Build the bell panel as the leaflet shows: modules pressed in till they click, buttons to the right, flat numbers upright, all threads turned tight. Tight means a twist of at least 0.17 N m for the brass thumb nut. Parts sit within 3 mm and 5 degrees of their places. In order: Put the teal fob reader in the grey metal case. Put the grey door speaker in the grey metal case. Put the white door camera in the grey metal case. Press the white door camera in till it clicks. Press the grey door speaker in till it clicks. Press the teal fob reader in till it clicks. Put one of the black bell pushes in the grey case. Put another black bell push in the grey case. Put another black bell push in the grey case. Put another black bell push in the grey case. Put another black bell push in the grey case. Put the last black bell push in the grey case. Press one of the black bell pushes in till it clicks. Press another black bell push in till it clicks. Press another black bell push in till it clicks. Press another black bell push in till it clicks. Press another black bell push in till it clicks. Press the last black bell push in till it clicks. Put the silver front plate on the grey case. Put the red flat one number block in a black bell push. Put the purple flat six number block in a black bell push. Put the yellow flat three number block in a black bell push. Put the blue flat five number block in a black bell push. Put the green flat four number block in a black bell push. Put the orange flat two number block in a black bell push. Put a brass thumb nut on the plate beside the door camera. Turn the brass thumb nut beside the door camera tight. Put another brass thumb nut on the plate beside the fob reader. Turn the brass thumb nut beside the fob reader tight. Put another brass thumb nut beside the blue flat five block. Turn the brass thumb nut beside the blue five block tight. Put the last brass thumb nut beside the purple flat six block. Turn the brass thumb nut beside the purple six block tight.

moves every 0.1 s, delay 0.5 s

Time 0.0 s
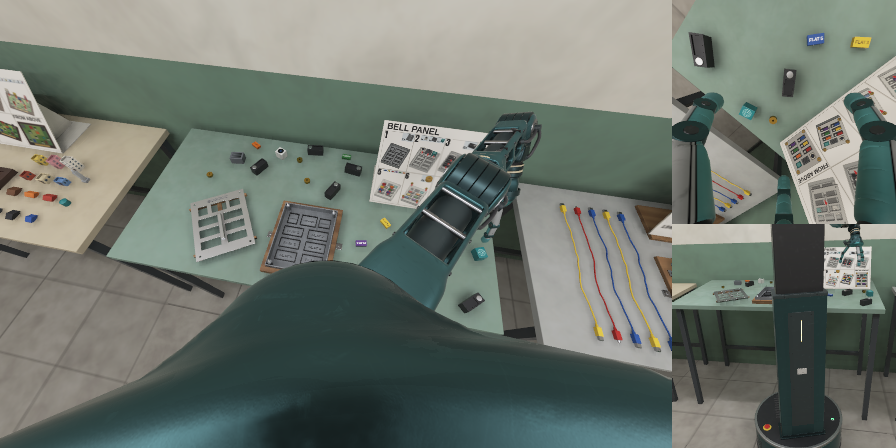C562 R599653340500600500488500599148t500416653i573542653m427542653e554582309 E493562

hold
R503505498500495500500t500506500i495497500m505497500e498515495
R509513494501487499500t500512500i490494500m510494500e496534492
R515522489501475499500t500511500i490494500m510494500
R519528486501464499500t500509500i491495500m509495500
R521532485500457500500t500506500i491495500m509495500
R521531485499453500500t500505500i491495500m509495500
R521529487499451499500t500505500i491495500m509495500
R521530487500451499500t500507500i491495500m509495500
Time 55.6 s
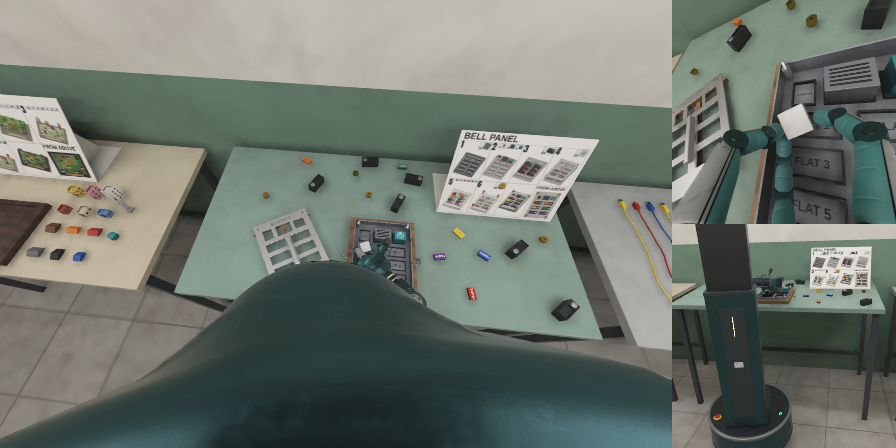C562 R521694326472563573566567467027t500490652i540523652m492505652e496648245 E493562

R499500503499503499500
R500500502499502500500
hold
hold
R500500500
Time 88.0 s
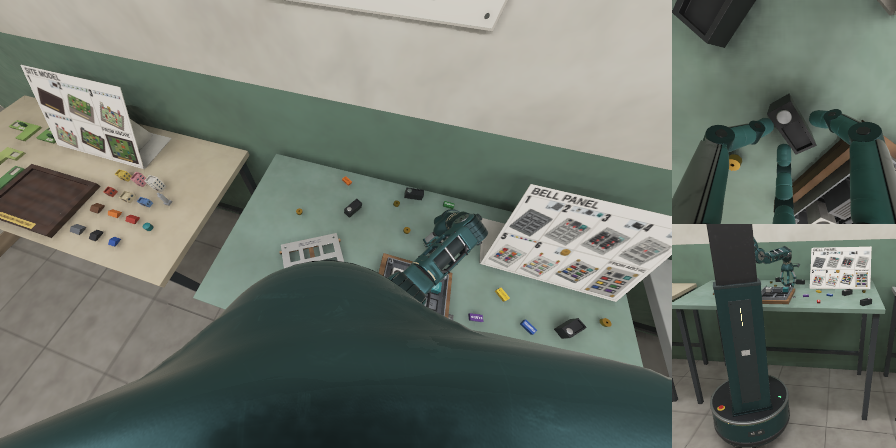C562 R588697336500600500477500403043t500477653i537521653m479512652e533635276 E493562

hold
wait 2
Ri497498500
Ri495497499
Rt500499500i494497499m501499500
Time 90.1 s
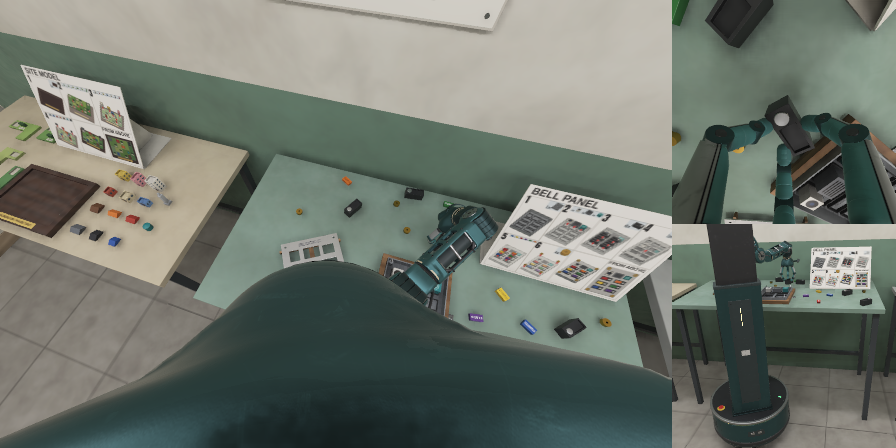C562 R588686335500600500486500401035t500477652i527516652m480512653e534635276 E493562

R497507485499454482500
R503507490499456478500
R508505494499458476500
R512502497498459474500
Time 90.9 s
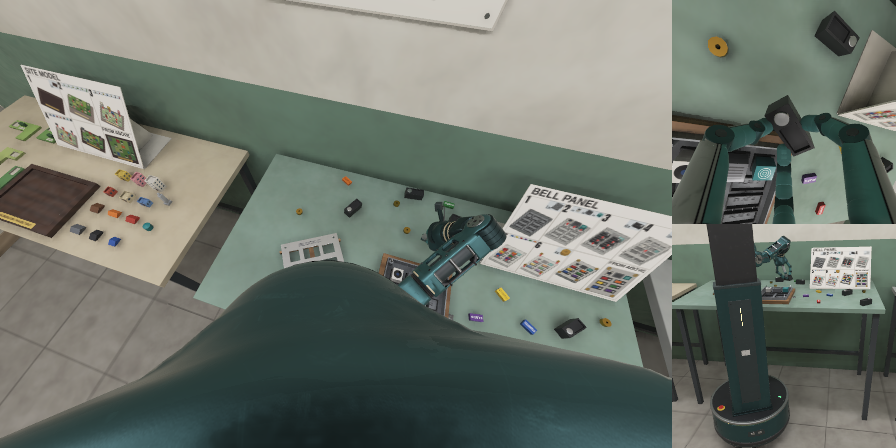C562 R584681323533593513587475457035t500477652i527516652m480512653e530639270 E493562

R501497492485458480500
R497497490482458482500
R495498488480459485500
R492498485478460488500
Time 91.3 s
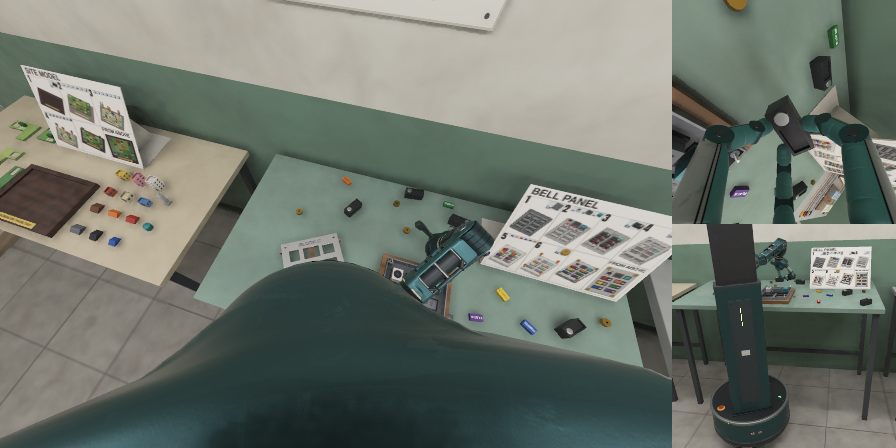C562 R589680323551579533581443511035t500477652i527516652m480512653e524642267 E493562

R490498481476460491500
R487499478474461494500
R485499475473462497500
R482500472472462501500
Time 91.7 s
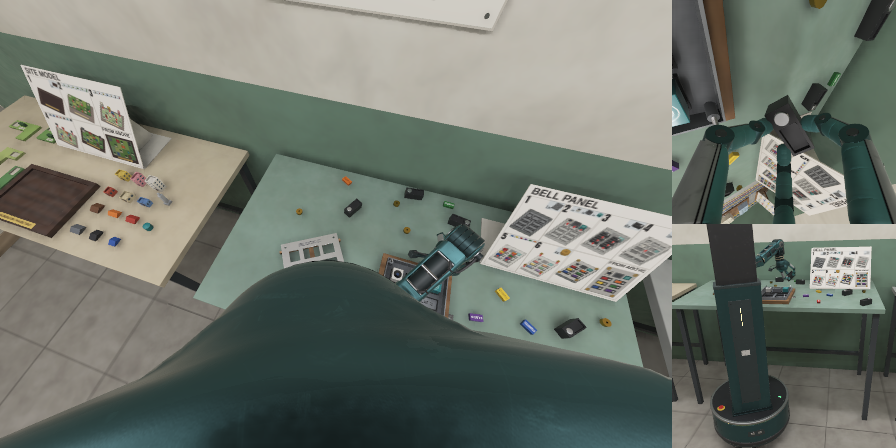C562 R589679319548574547540434563035t500477652i527516652m480512653e520644264 E493562

R480500471473462504500
R482499473475461505500
R485497476477459504500
R489497481482455503500
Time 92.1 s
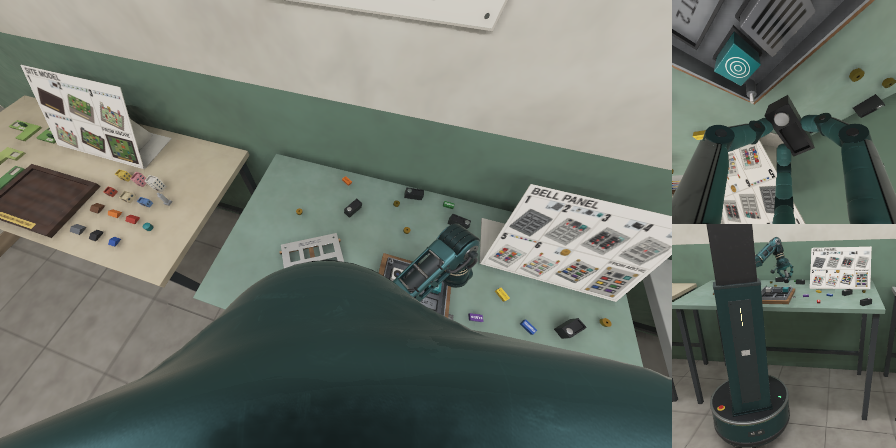C562 R584678311531585542488460591035t500477652i527516652m480512653e517645263 E493562

R492499484486452502500
R494504485490451502500
R495508485493452501500
R496511489497455500500
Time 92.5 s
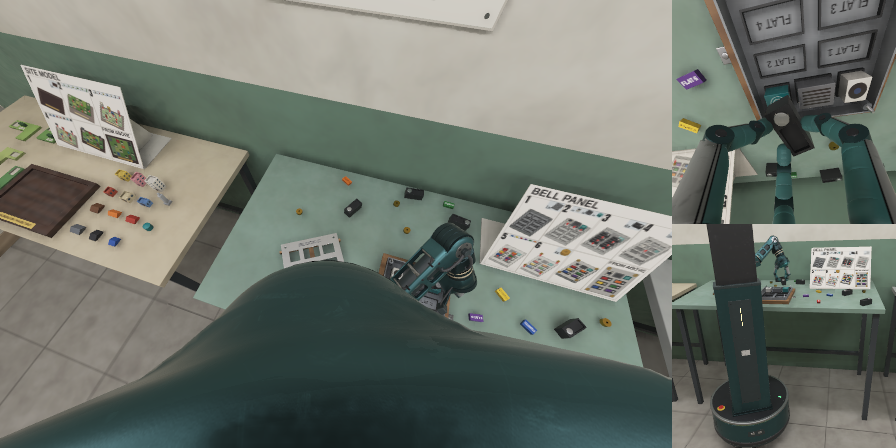C562 R576678298509598518440491580035t500477652i527516652m480512653e515645262 E493562

R498511493499461499500
R499507497500476499500
hold
R500500500501499500500
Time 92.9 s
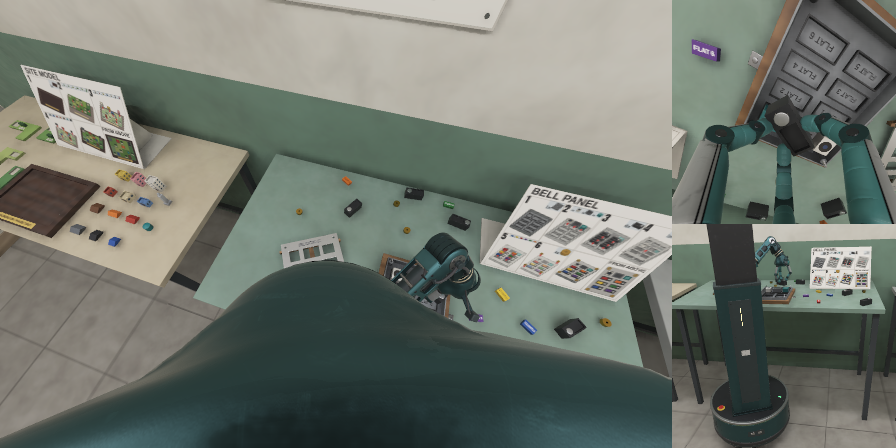C562 R573679291499600502403499525035t500477652i527516652m480512653e511647257 E493562

R500500500501500500500
hold
hold
hold
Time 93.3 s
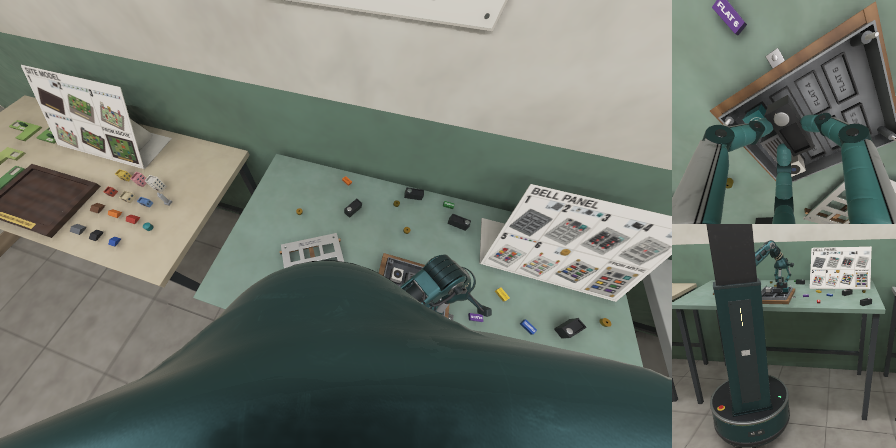C562 R572682289500600500402500479035t500477652i527516652m480512653e504648251 E493562

R499507499501500500500
R499514499502500499500
R499519499
R500519500
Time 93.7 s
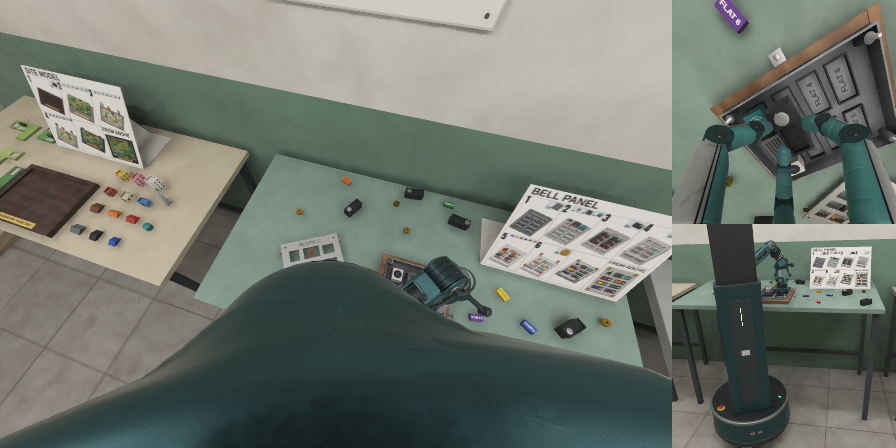C562 R572682289500600500402500479035t500477652i527516652m480512653e504648250 E493562

R500516500
R500511500
R500508500
R500506500
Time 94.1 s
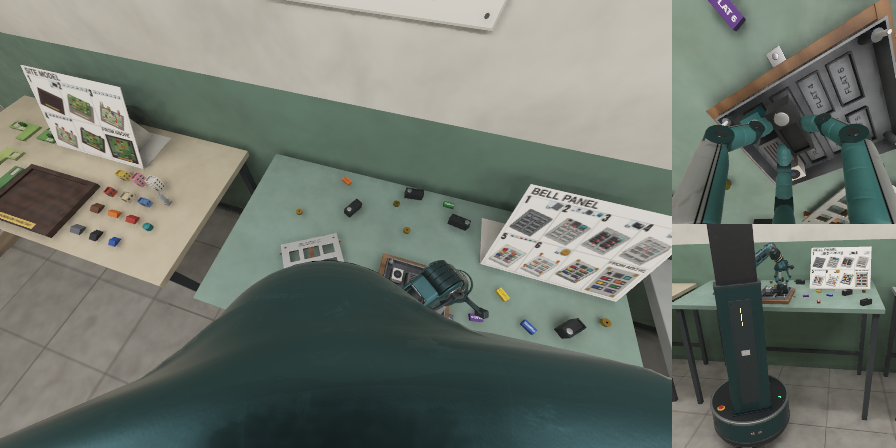C562 R572686289501600502402501479035t500477652i527516652m480512653e502648249 E493562

R500503500
R500501500
hold
hold
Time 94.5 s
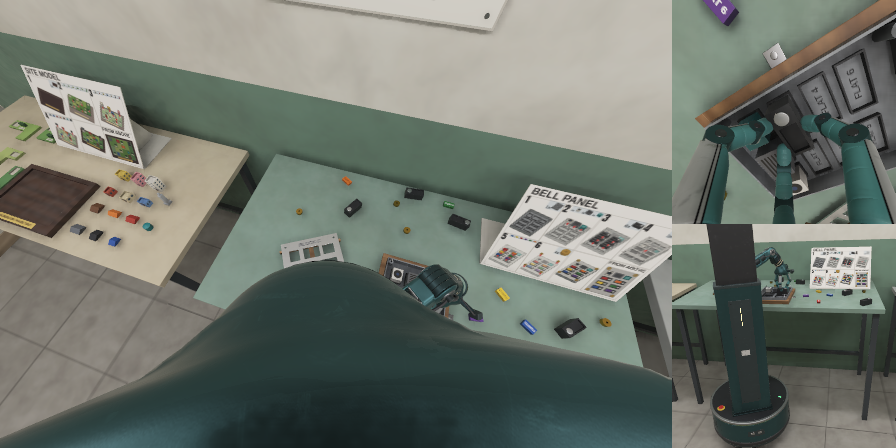C562 R572692289501600502402501479035t500477652i527516652m480512653e501648248 E493562

hold
Rt500496500i513507500m497502500
Rt500494500i512507499m495503499
Rt500494500i512507499m494503499
Rt500499500i505503500m499501500
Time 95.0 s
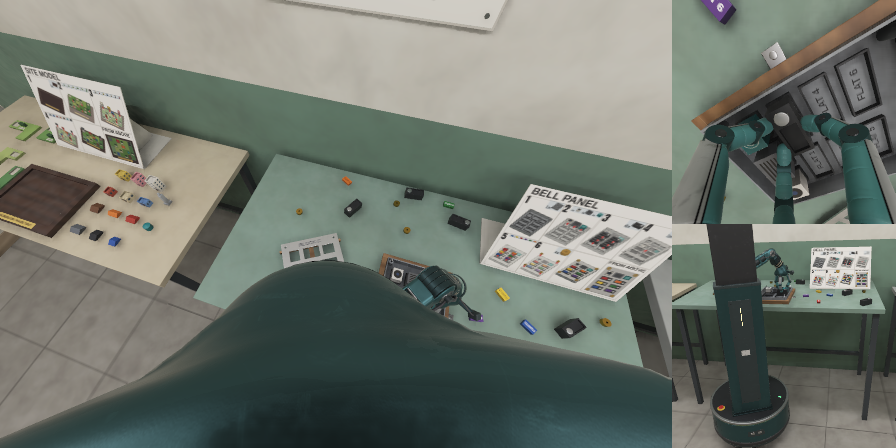C562 R572693289501600502402501479035t500477652i527516652m480512653e500648248 E493562

Rt500503500i499499501m502499501
Ri496498501
hold
hold
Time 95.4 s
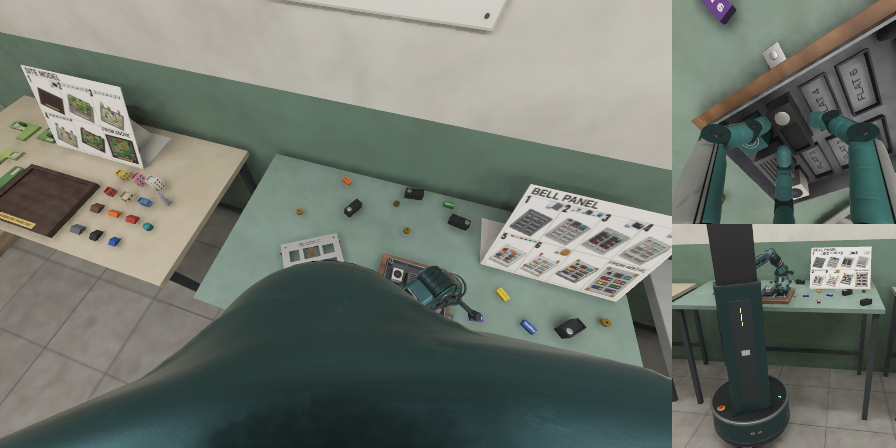C562 R572693289501600502402501479048t500472652i536521652m477513652e500648248 E493562

hold
R500498500
R500496501
R500488501
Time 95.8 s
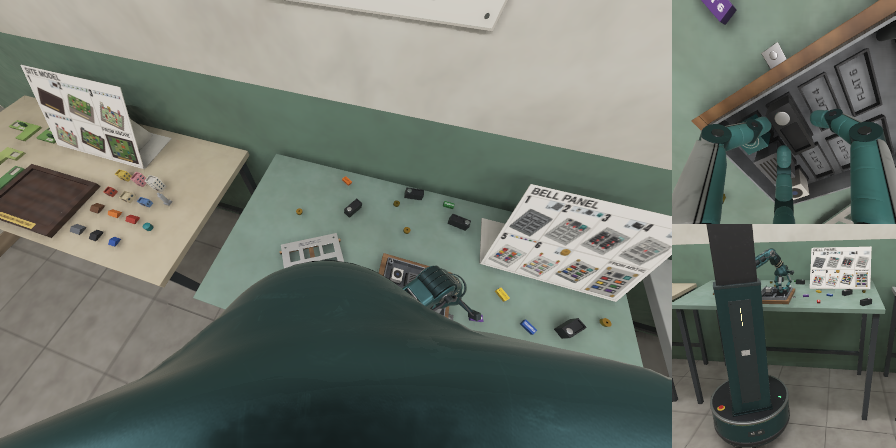C562 R572693289501600502402501479047t500474652i537521652m477513653e500648248 E493562

R498481503
R491475514500499501500
R482475527
R474481541500498501500
R469489549500498502500
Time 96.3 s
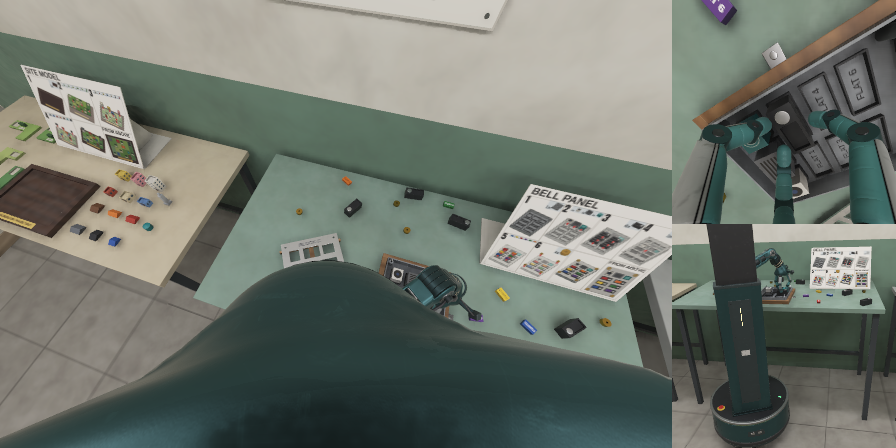C562 R572693289501600502402501479045t500474652i536521652m478513653e500648248 E493562

R467495553
R466498554
R466500554499500500500
R466500554
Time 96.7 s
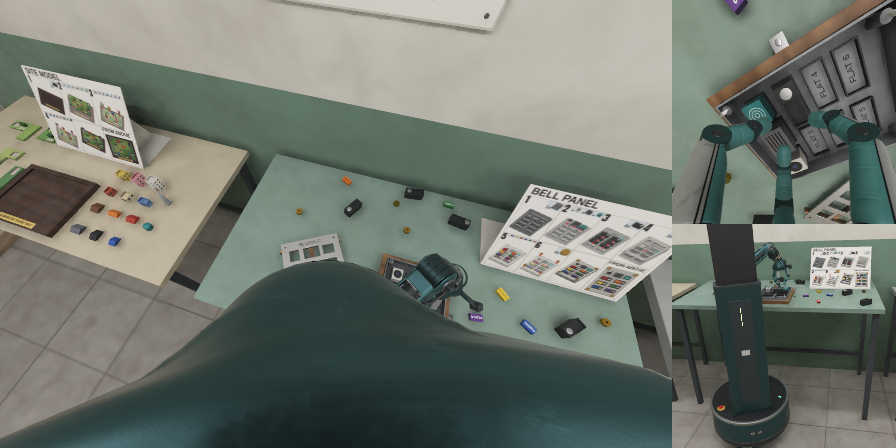C562 R568683294500600502402501478045t500474652i536521652m478513653e502648250 E493562

R466500554499500500500
R465501554499501500500
R465501554
R465501554500500500500
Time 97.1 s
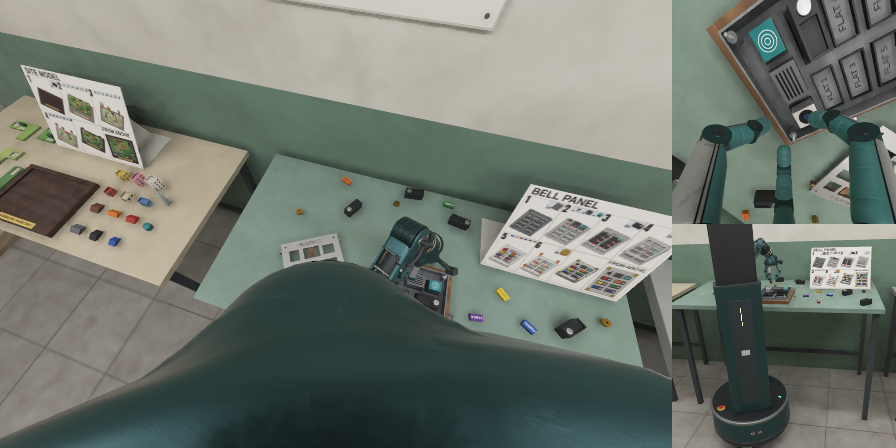C562 R555680315499600502403500477045t500474652i536521652m478513653e506647258 E493562

R466502553
R466505552500499500500
R469509546501499500500
R474513539502498501500
